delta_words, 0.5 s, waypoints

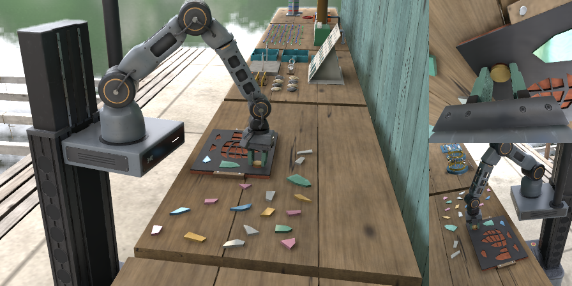R 133 650 1426, -1 100 0, -94 0 34, 33. Base. Camera 1506, -1 38 92, 100 2 0

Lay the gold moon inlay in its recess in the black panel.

R down 8 cw 1 close 7 B500500500
